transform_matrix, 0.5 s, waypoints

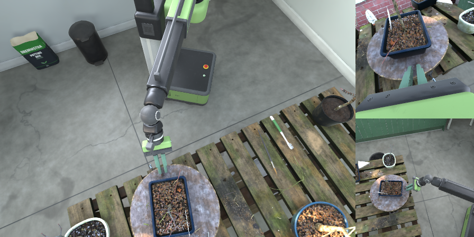R 114 -986 72, 27 -61 -74, -92 -40 0, 14. Camera 214 -1080 901, -10 37 -92, 98 21 -2
matrix: 0.296 -0.916 0.269 0.114 -0.681 -0.400 -0.613 -0.986 0.669 -0.002 -0.743 0.072; gripper: 0.014

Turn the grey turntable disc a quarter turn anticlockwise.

matrix: 0.427 -0.825 0.371 0.066 -0.622 -0.566 -0.541 -1.022 0.656 0.000 -0.755 0.067
